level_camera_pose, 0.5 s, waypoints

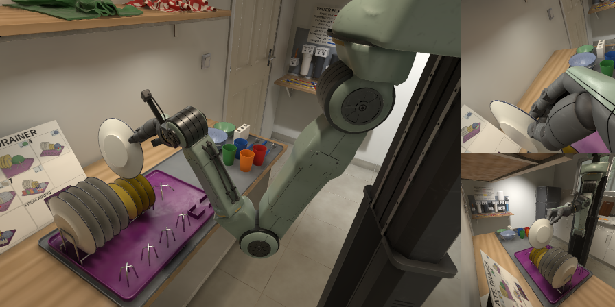R -230 399 700, -81 56 17, 27 11 96, 0, tips 20 47 147, 30 65 149, 9 61 149, -14 51 68. Base. Camera 726, 5 52 85, 100 -9 0
R442600425419556517527511596000t500500500i500500500m500500500r500500500 B500500500

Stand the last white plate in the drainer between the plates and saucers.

R443603413418549529537508592000t501523490i498487495m498488493r500500499
